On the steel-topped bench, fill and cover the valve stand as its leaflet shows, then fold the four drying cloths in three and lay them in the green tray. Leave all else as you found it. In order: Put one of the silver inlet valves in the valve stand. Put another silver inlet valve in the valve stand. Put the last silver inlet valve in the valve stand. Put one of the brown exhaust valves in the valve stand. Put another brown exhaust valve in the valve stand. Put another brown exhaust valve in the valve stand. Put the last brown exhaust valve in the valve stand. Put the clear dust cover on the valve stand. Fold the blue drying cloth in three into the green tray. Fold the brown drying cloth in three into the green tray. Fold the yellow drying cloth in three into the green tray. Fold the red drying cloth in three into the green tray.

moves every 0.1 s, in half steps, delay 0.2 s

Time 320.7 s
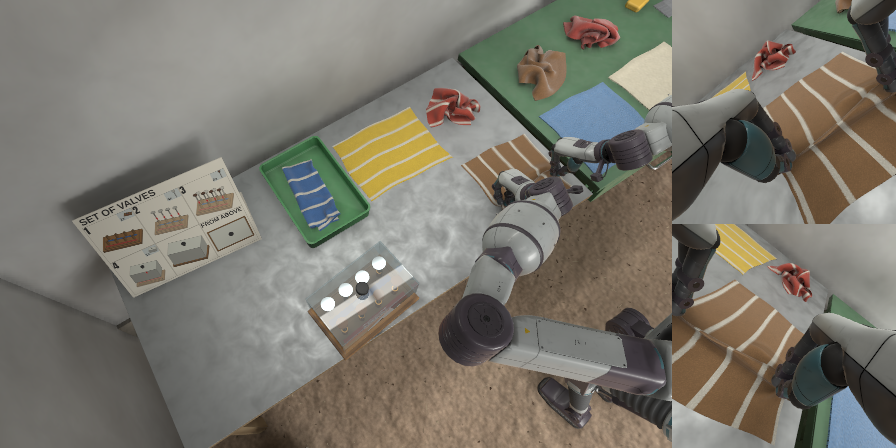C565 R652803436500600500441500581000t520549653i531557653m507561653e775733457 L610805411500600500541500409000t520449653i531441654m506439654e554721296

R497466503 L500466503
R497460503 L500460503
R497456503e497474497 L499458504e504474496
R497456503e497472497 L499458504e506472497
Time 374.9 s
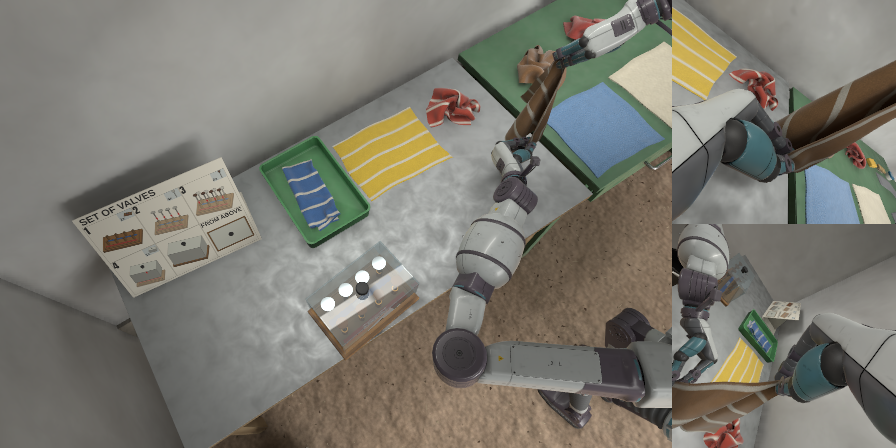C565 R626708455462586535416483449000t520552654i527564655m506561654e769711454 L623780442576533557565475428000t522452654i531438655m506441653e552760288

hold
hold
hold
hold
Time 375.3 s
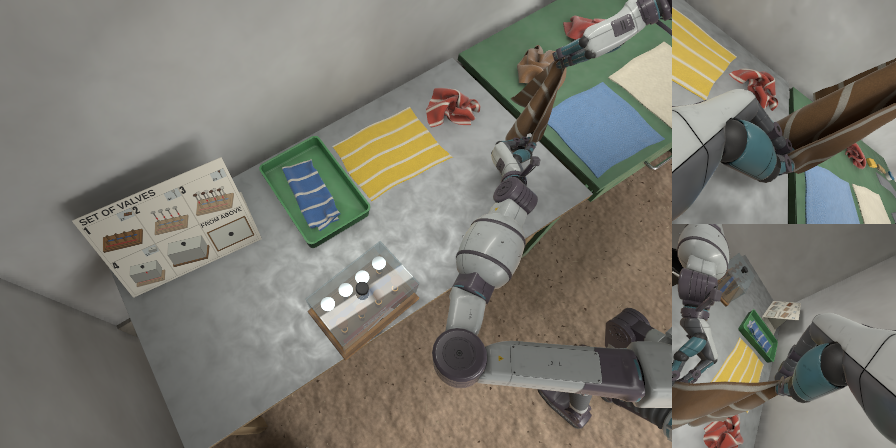C565 R626708455462586535416483449000t520552654i527564655m506561654e769711454 L623780442576533557565475428000t522452654i531438655m506441653e552760288

hold
hold
hold
hold
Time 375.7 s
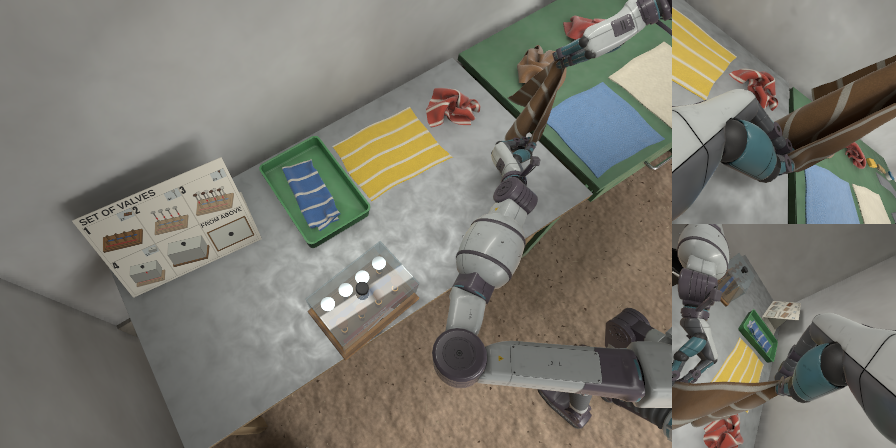C565 R626708455462586535416483449000t520552654i527564655m506561654e769711454 L623780442576533557565475428000t522452654i531438655m506441653e552760288

hold
hold
hold
hold
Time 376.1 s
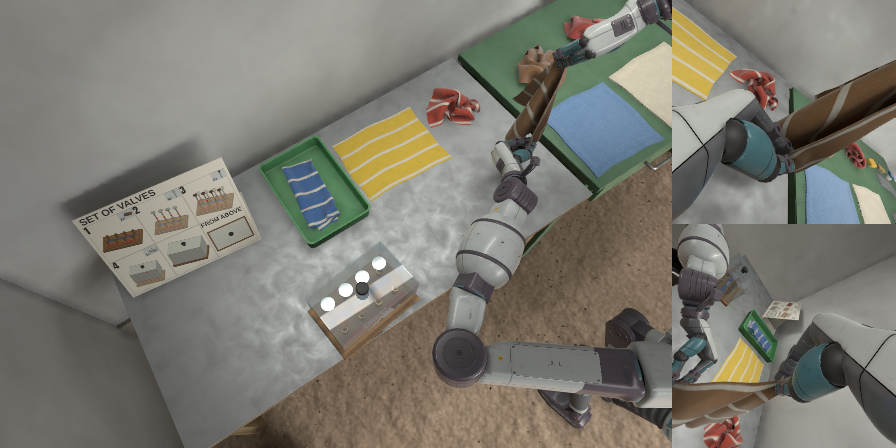C565 R626708455462586535416483449000t520552654i527564655m506561654e769711454 L623780442576533557565475428000t522452654i531438655m506441653e552760288

hold
hold
hold
hold
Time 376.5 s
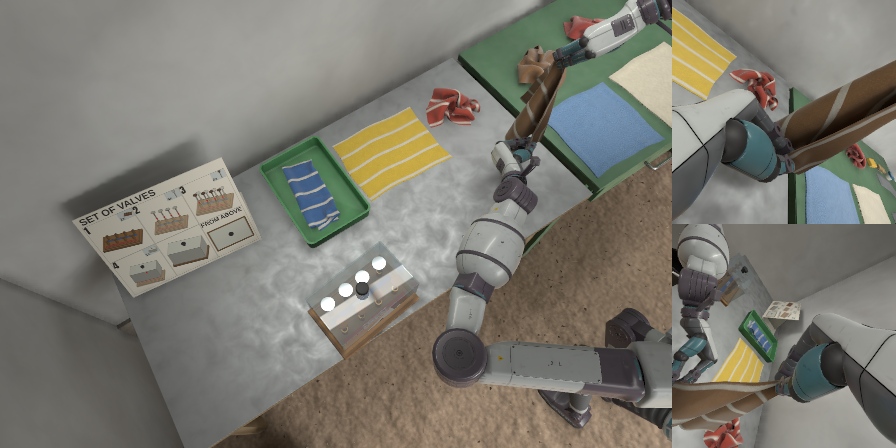C565 R626708455462586535416483449000t520552654i527564655m506561654e769711454 L623780442576533557565475428000t522452654i531438655m506441653e552760288

hold
hold
hold
hold
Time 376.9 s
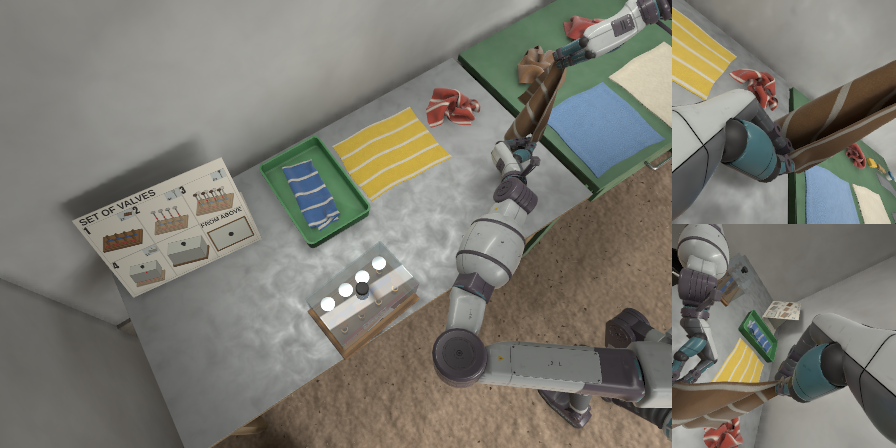C565 R626708455462586535416483449000t520552654i527564655m506561654e769711454 L623780442576533557565475428000t522452654i531438655m506441653e552760288

hold
hold
hold
hold
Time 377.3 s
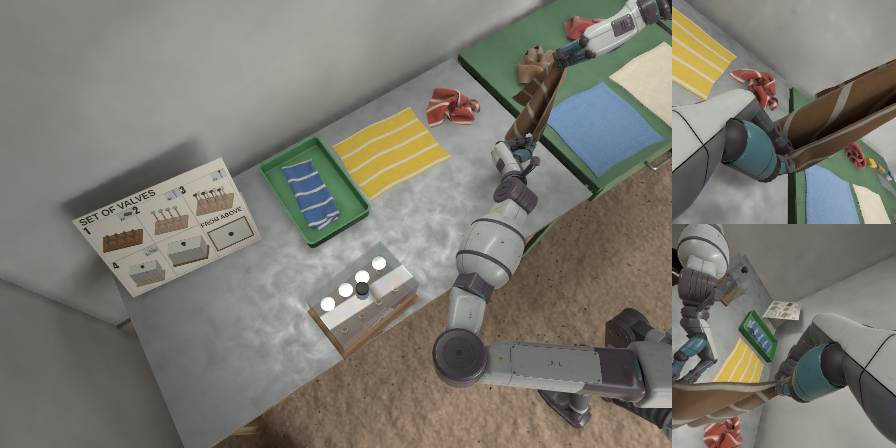C565 R626708455462586535416483449000t520552654i527564655m506561654e769711454 L623780442576533557565475428000t522452654i531438655m506441653e552760288

hold
hold
hold
hold
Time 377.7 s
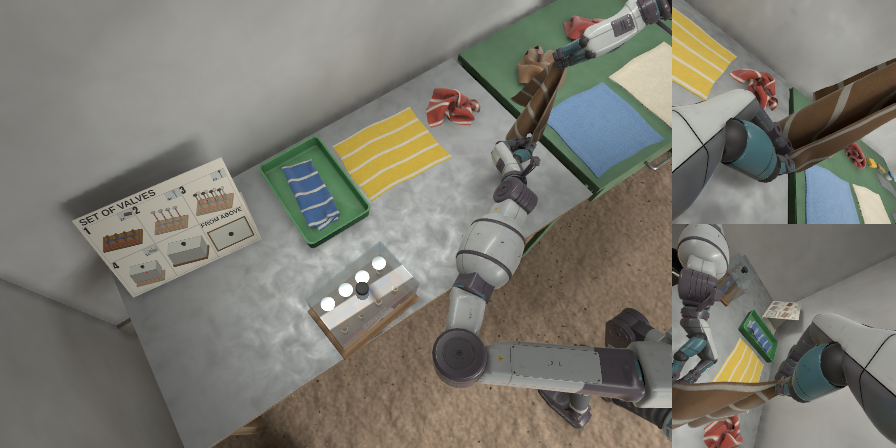C565 R626708455462586535416483449000t520552654i527564655m506561654e769711454 L623780442576533557565475428000t522452654i531438655m506441653e552760288

hold
hold
hold
hold
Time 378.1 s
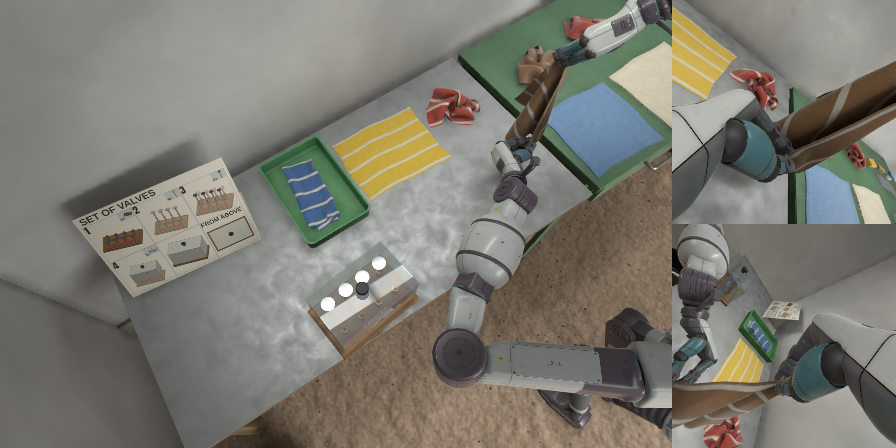C565 R626708455462586535416483449000t520552654i527564655m506561654e769711454 L623780442576533557565475428000t522452654i531438655m506441653e552760288

hold
hold
hold
hold
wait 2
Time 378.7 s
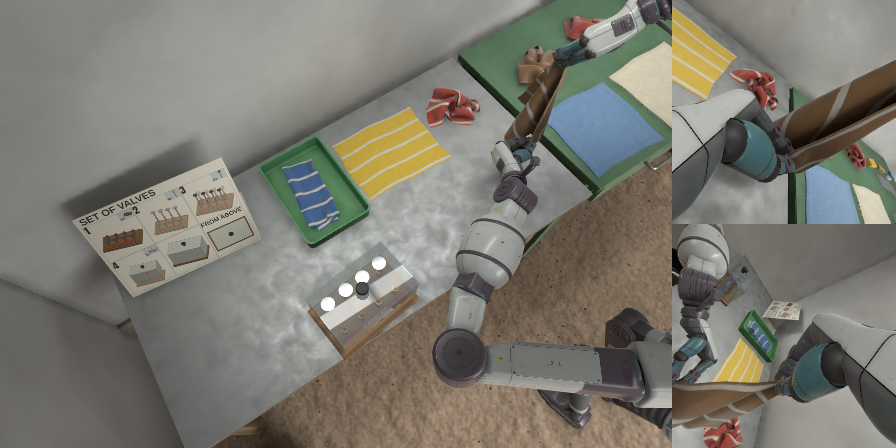C565 R626708455462586535416483449000t520552654i527564655m506561654e769711454 L623780442576533557565475428000t522452654i531438655m506441653e552760288

hold
hold
hold
hold
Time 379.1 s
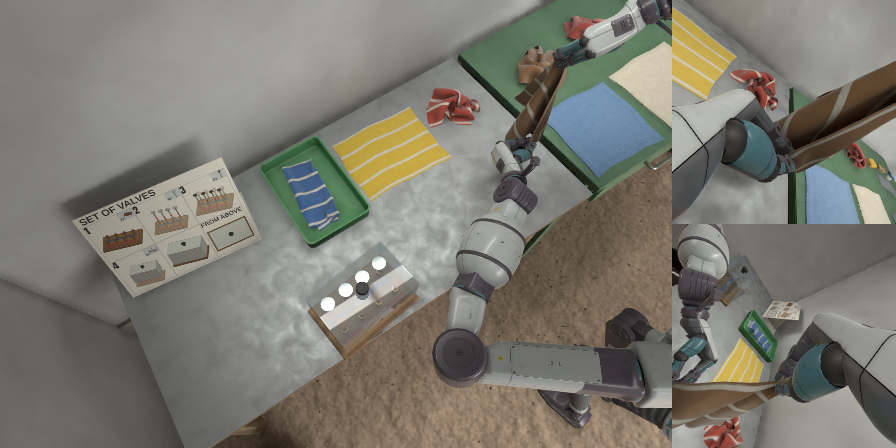C565 R626708455462586535416483449000t520552654i527564655m506561654e769711454 L623780442576533557565475428000t522452654i531438655m506441653e552760288

hold
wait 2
R501500501499502501500 L496498501499500501500
R504500501499506501500 L493498501499502504500
R507500504499510504500 L489496503500504508500
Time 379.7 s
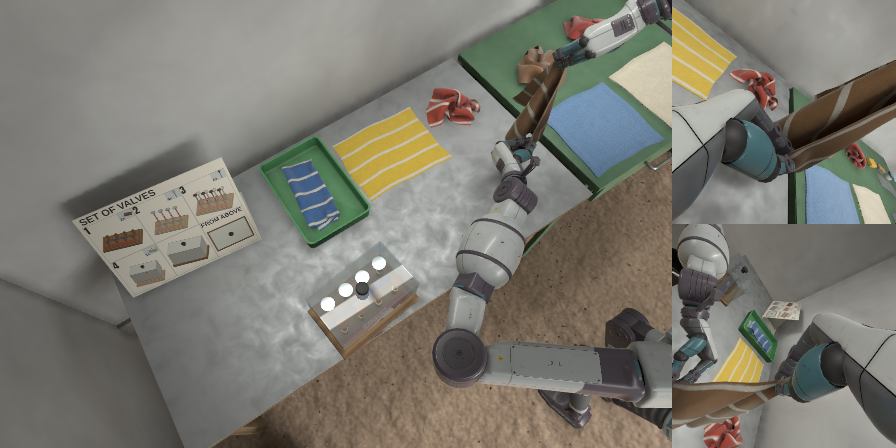C565 R626708455461586535415482450000t520552654i527564655m506561654e769711454 L623780443576533557565475428000t522452654i531438655m506441653e552760288

R510498504499514504500 L483494503500506511500
R514498506496518504500 L477490503500508514500
R516498507494520506500 L475488503501508516500
R517500508496522507500 L473486504501508518500
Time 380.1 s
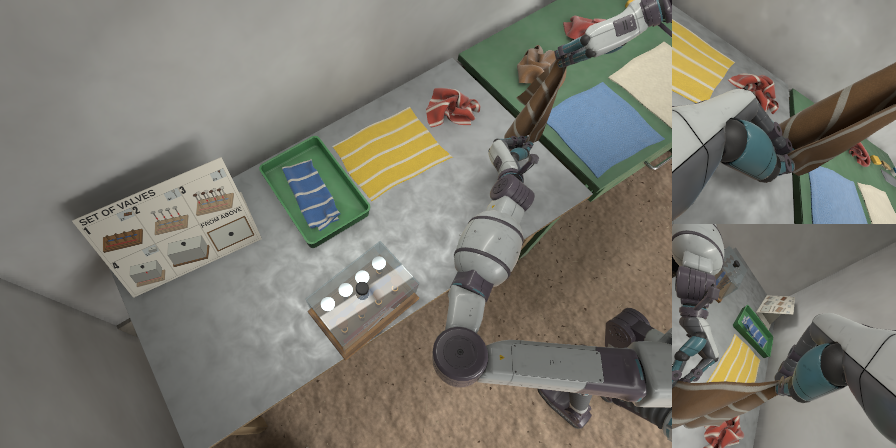C565 R628708456463585537412479458000t520552654i527565655m506561654e773711454 L620779443575538554564479426000t522452654i531438655m506441653e552755288

R517502508496524507500e531490491 L473486504501510518500
R517502508496524507500 L473486504499510518500
R518502507496522507500 L472486503500510517500e499456501
R517504506496522507500 L473482504501510518500
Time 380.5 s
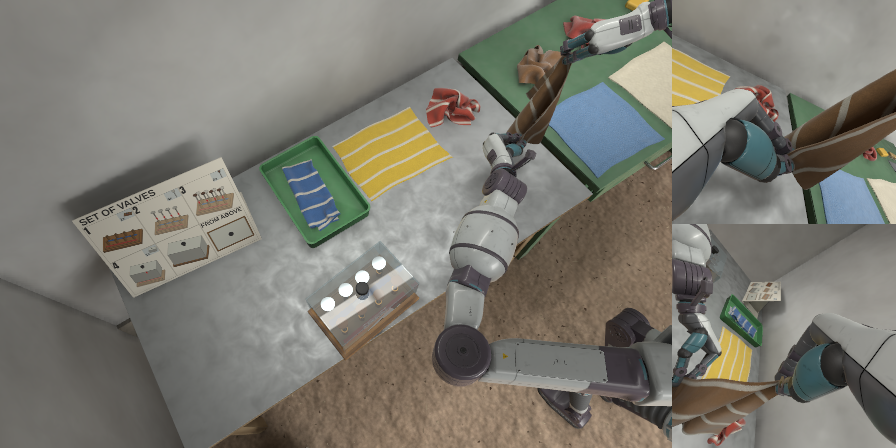C565 R631708458465585539407474474000t520552654i527565655m506561654e779710452 L614777444573547549561487422000t522452654i531438655m506441653e551748288

R517504508496524507500 L472482506501510518500
R516508507496524507500 L475482506500508520500
R516506507496524507500 L475484506499508518500
R514508506494524506500 L475480506501510518500
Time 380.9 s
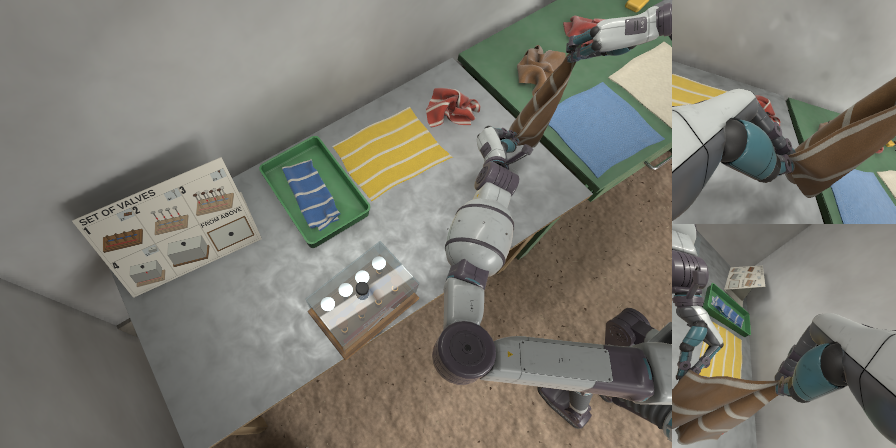C565 R635709460467585542406468490000t520552654i527565655m506561654e783709451 L609774444570556545556495418000t521452654i531438655m506441653e551741288

R516506507494524506500 L475480506501510518500
R514508506496522507500e513498496 L476480504501510518500
R514508506496522507500e514494494 L477482506500510517500
R513510504496522507500 L479480507500510517500
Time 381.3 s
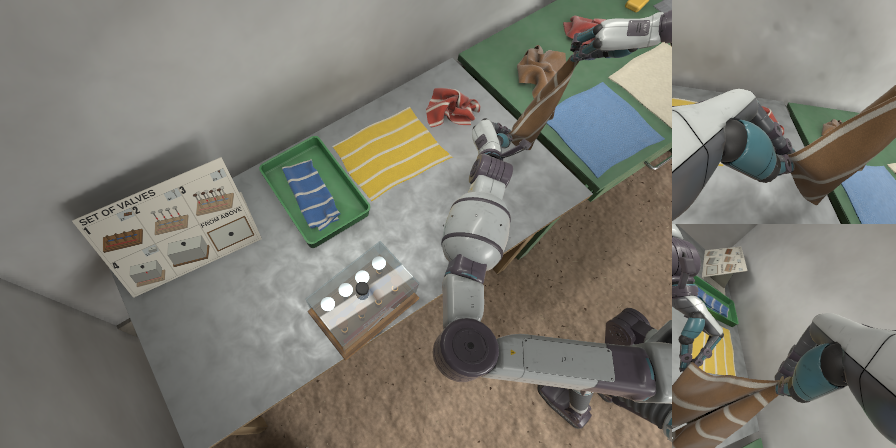C565 R638711461470585544407464506000t520552654i527565655m506561654e786709451 L604771445565564540551503414000t521452654i531438655m506441653e551737289

R513510504496524507500 L479478510501508518500
R513512504494524506500 L480480511500508520500e503476511
R513512504494524506500 L480480511500510520500
R513512504496524507500 L483480511500510517500
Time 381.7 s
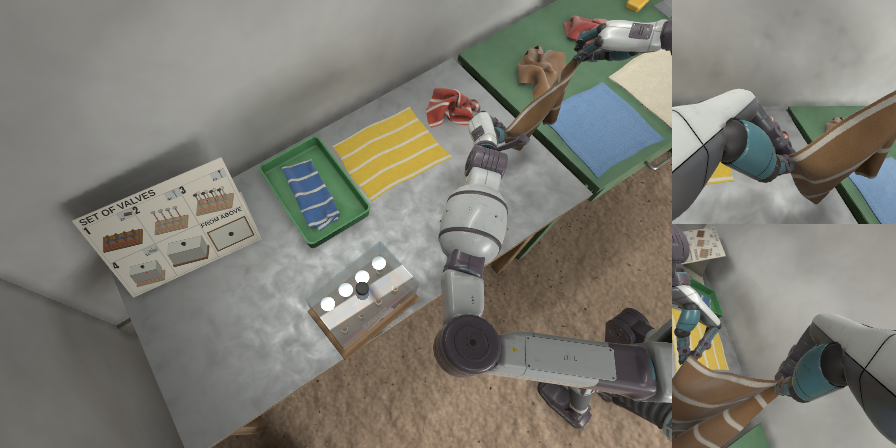C565 R640713462473585545411460522000t520552654i527565655m506561654e787709450 L599767447559572537545509411000t521452654i531438655m506441653e552734291

R513516501496522507500 L482486513500508517500
R513516501497522506500 L483484517501508518500
R514516500496522504500 L483484520501510518500
R514518500494524506500 L486482520501510518500
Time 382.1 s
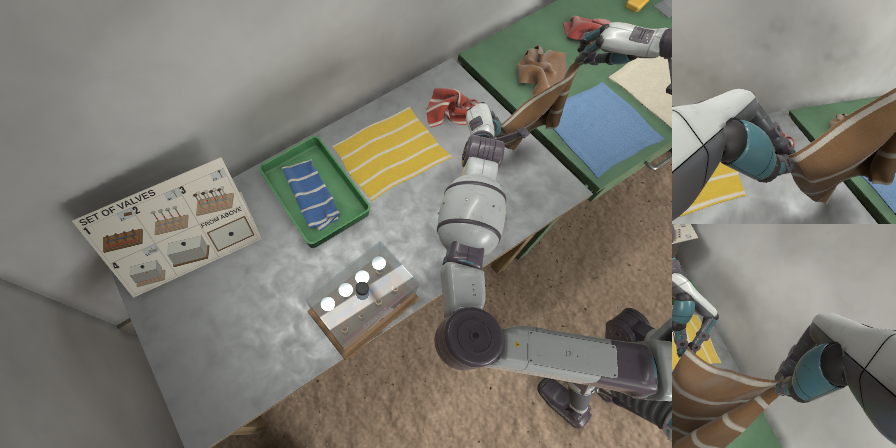C565 R643716463476585546418457537000t520552654i527565655m506561654e787710450 L595764449552579533537514408000t521452654i531438655m506441653e552731294

R513520499494524506500 L484482521500510517500
R514522497496524507500e493494499 L487484524501508518500
R514522497497524506500e493492499 L486486525501508518500e510484530
R514522494494522506500e490498501 L486484525501510518500e509482528
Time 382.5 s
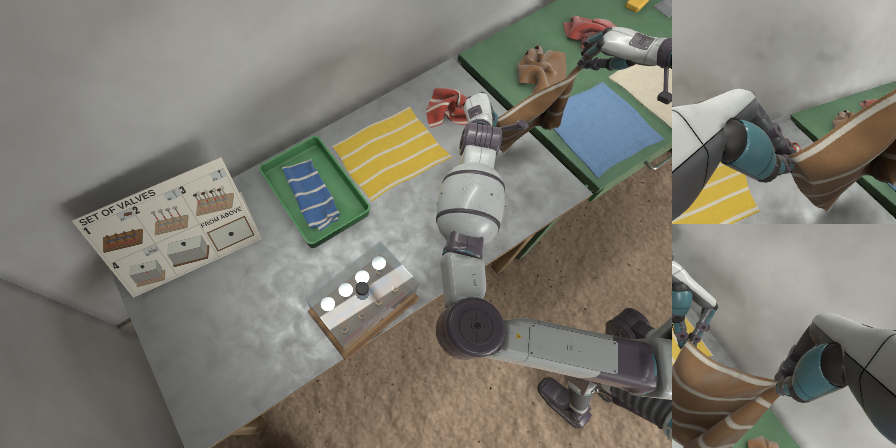C565 R646720463480586546427455552000t520552654i527565655m506561654e786710451 L592761454544585530529519406000t521452654i531438655m506441653e553730300

R513524496494522506500 L487480527501510518500
R513528496494524506500 L489482528501508518500
R511530494496524504500 L492482528501508518500
R510528493494524506500 L492480528501510518500
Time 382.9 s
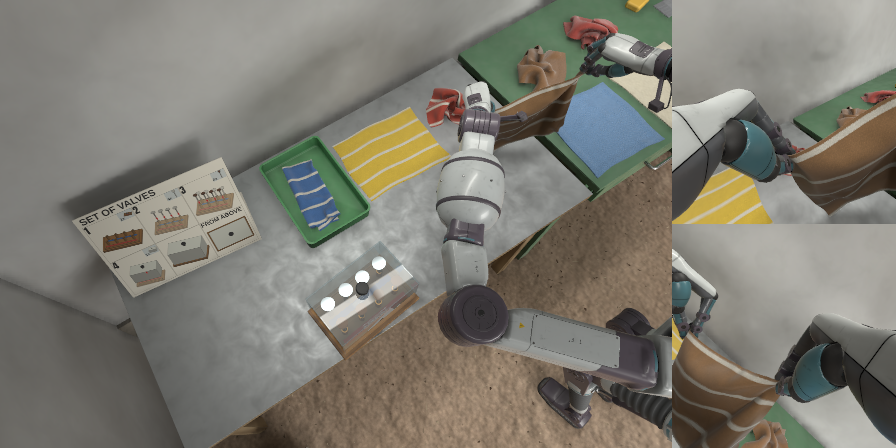C565 R649725462483587546438454564000t520552654i527565655m506561654e785710451 L589758459535589528520523405000t521452654i531438655m506440653e555727306

R508528494494524506500 L492480528500510517500
R507528496496524507500e476498504 L494478528500510517500
R506530494497524506500e473494504 L496478530500508520500
R504530493496524504500 L497480528501508521500
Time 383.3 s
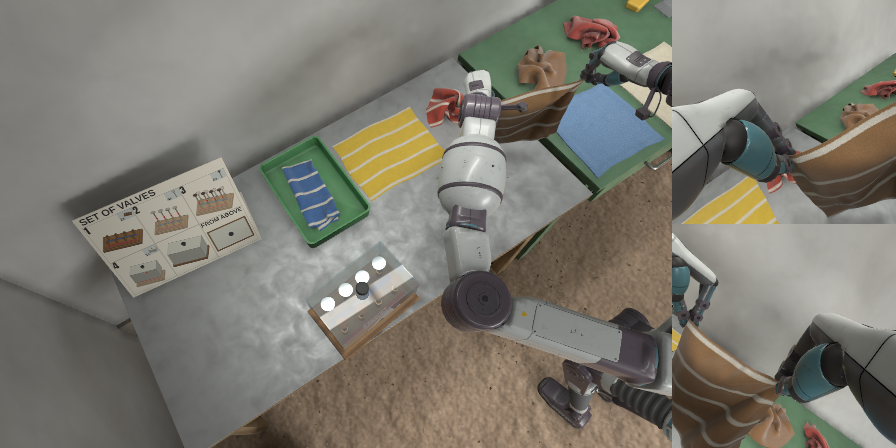C565 R651731461486588545452454575000t520552654i527565655m506561654e781711452 L587754464526593526510525404000t521451654i531438655m506440653e557724313

R503530494494524506500 L500476528503510520500
R501530496494524506500 L500480525501510518500
R500530497494522506500 L500482525500510517500
R500526500496520504500 L501484524500508517500e516478527
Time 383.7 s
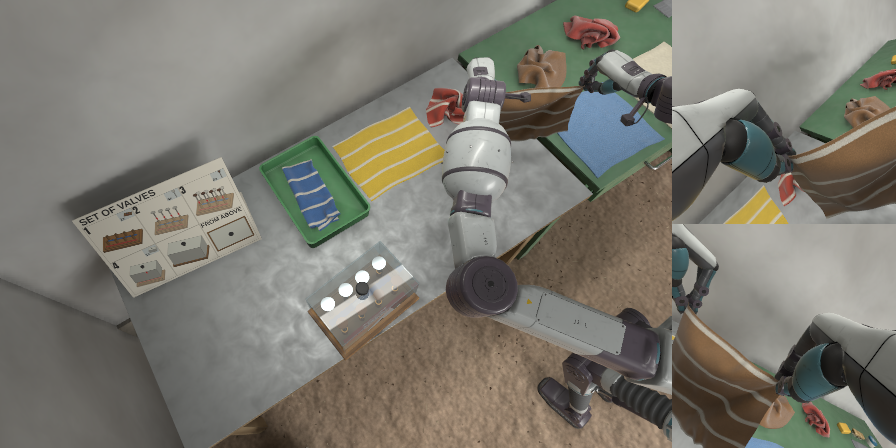C565 R652737460489589544467455583000t520552654i527565655m506561654e775712454 L586750470515595526500526403000t521451654i531438655m506440653e560721319

R499522499496518504500 L503484520500506514500
R500518497497516503500e472500503 L504486516501506513500
R499514499497514503500e477498503 L501488513501504510500
R499512499499510501500e484496501 L501492510501504507500
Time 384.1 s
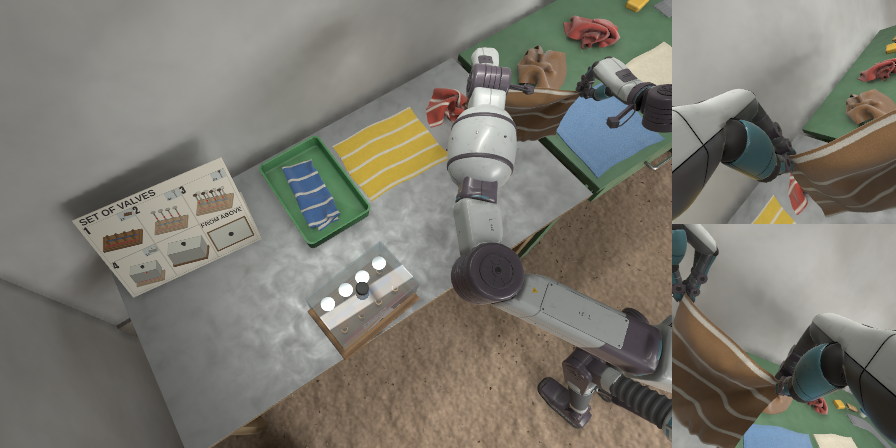C565 R652742459491590542479457588000t520552654i527565655m506561654e769713455 L586747474507597525493526404000t521451654i531438655m506440653e563718324

R499510499499508501500 L503496506500502506500
R500506500 L500498503500502503500
hold
hold
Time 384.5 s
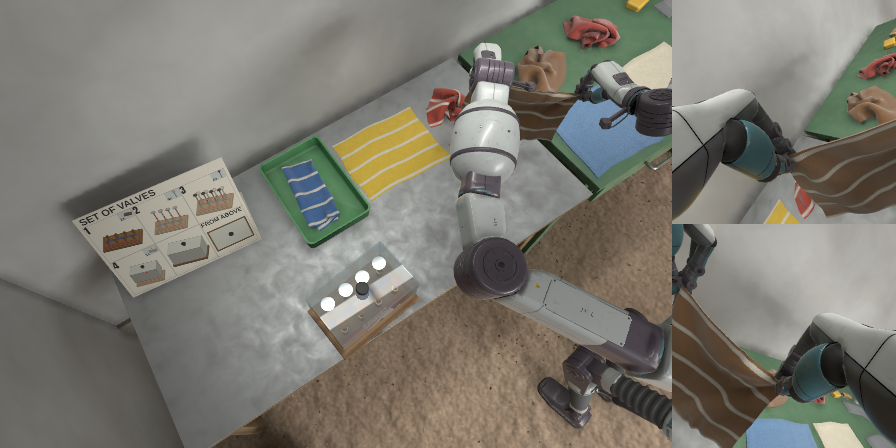C565 R652744459493591542485457589000t520552654i527565655m506561654e767713455 L586746476503597525490526404000t521451654i531438655m506440653e564717326

hold
hold
hold
hold
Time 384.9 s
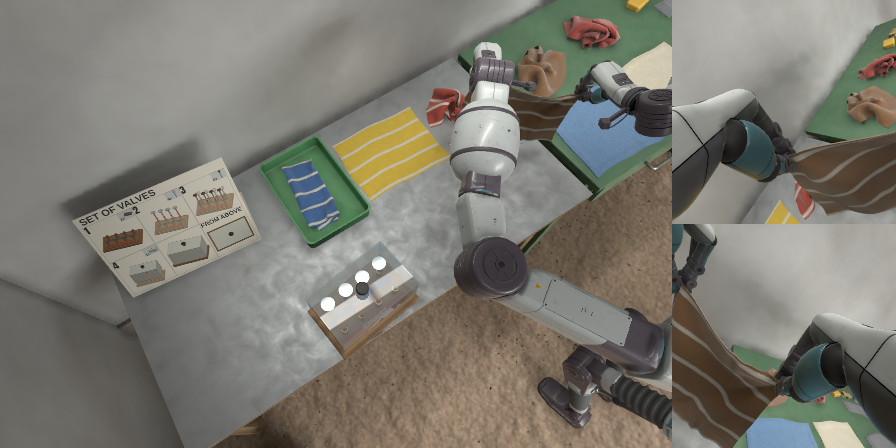C565 R652744459493590542485457589000t520552654i527565655m506561654e767713455 L586745476503597526490526404000t521451654i531438655m506440653e564717326

hold
hold
hold
hold
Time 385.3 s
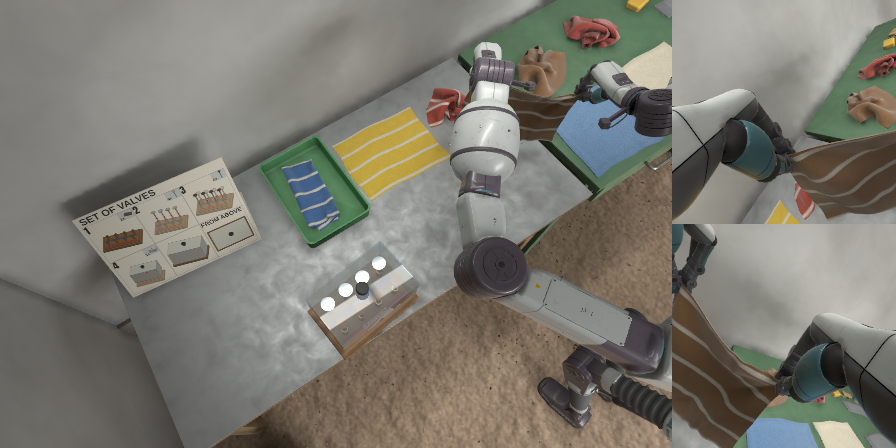C565 R652744459493591542485457589000t520552654i527565655m506561654e767713455 L586745476503597526490526404000t521451654i531438655m506440653e564717326

hold
hold
hold
hold
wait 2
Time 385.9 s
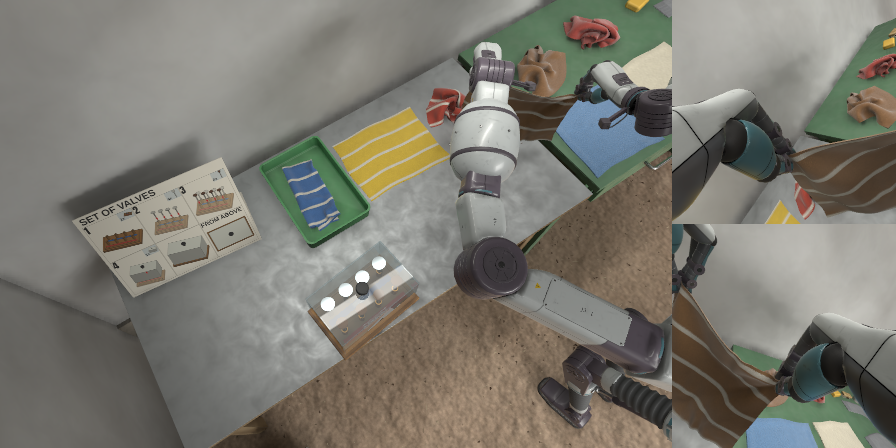C565 R652744459493590542485457589000t520552654i527565655m506561654e767713455 L586745476503597526490526404000t521451654i531438655m506440653e564717326

hold
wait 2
R497500503 L499500501 B499500500
R496500504 L496500504 B497499500
R493500507 L493500507 B495499500
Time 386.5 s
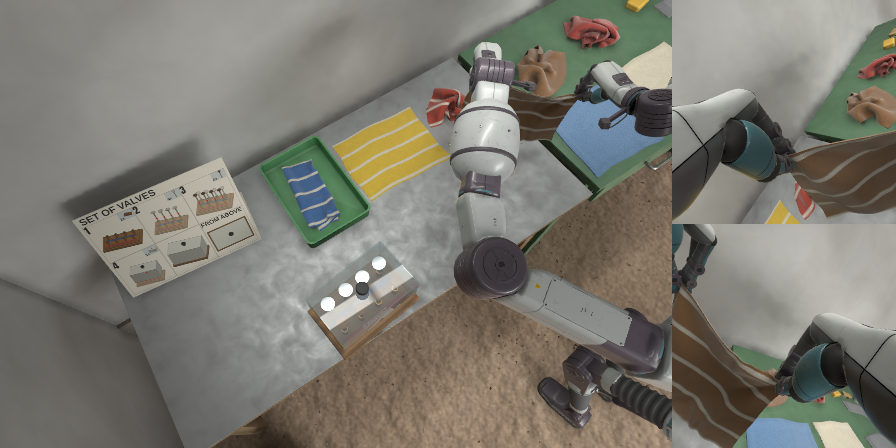C565 R652744459493591542485457589000t520552654i527565655m506561654e767713455 L586745476503597526490526404000t521451654i531438655m506440653e564717326

R490498507 L492500509 B494498500
R486498511 L487498510 B492498500
R482500513 L483500514 B490497500
R482500516 L480500517 B488497500
